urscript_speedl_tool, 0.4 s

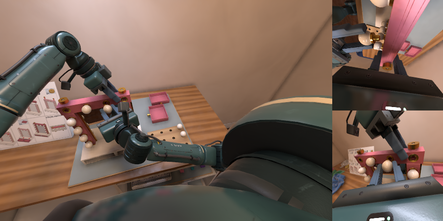R -205 321 334, -64 9 77, 77 1 64, 28. L -191 307 400, 40 90 13, -31 0 95, 31. Base. Head -35 44. Camera 605, 0 69 72, 100 0 0

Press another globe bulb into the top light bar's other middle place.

speedl(in_tool([0.001, 0.019, 0.023, 0.00, 0.00, 0.00]), a=5) # right
rq_move(255) # right
speedl(in_tool([0.000, 0.000, 0.000, 0.00, 0.00, 0.00]), a=5) # left
rq_move(255) # left
set_base([0.000, 0.000, 0.000])
set_head([0.00, 0.00])
